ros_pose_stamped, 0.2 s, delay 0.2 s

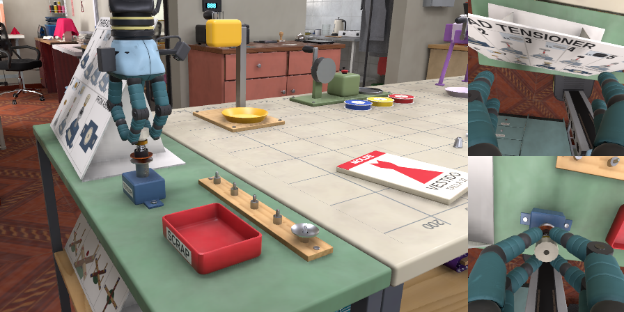R 434 12 106, 0 0 -100, 3 -100 0, 7, tips 19 -11 131, 19 11 131, -19 12 131, -19 -12 131. L 498 313 329, 0 0 -100, 0 -100 0, 112, tips 19 66 131, 19 -66 131, -19 -66 131, -19 66 131. Camera 151 -556 272, 60 73 -32, 77 -63 0
right_pose: {position: {x: 0.4338, y: 0.0116, z: 0.1062}, orientation: {x: 1.000, y: 0.014, z: 0.001, w: 0.000}}
right_gripper: {position: 0.0067}
right_thumb: {thumb_x: 0.0187, thumb_y: -0.0114, thumb_z: 0.1310}
right_index: {index_x: 0.0186, index_y: 0.0115, index_z: 0.1314}
right_middle: {middle_x: -0.0186, middle_y: 0.0123, middle_z: 0.1311}
right_ring: {ring_x: -0.0186, ring_y: -0.0122, ring_z: 0.1313}
left_pose: {position: {x: 0.4984, y: 0.3128, z: 0.3293}, orientation: {x: 1.000, y: 0.000, z: -0.001, w: 0.001}}
left_gripper: {position: 0.1117}
left_thumb: {thumb_x: 0.0186, thumb_y: 0.0661, thumb_z: 0.1310}
left_index: {index_x: 0.0186, index_y: -0.0661, index_z: 0.1310}
left_middle: {middle_x: -0.0186, middle_y: -0.0661, middle_z: 0.1310}
left_ring: {ring_x: -0.0186, ring_y: 0.0661, ring_z: 0.1310}

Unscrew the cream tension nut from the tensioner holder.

right_pose: {position: {x: 0.4338, y: 0.0113, z: 0.1063}, orientation: {x: 0.999, y: 0.042, z: 0.001, w: 0.001}}
right_gripper: {position: 0.0000}
right_thumb: {thumb_x: 0.0188, thumb_y: -0.0049, thumb_z: 0.1310}
right_index: {index_x: 0.0186, index_y: 0.0057, index_z: 0.1314}
right_middle: {middle_x: -0.0186, middle_y: 0.0093, middle_z: 0.1312}
right_ring: {ring_x: -0.0186, ring_y: -0.0093, ring_z: 0.1314}
left_pose: {position: {x: 0.4984, y: 0.3127, z: 0.3294}, orientation: {x: 1.000, y: 0.001, z: -0.001, w: 0.001}}
